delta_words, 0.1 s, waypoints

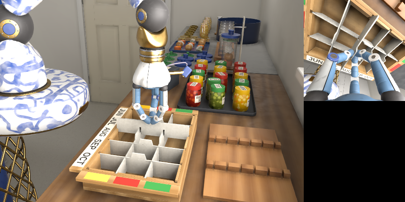R -1 335 682, -1 100 -3, -24 -3 -97, 0, tips 0 -9 147, 6 5 146, -5 4 146. Base. Camera 427, 0 39 92, 100 0 0

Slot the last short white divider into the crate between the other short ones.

R down 6 open 1t500514492i485490490m515490490 B501500500
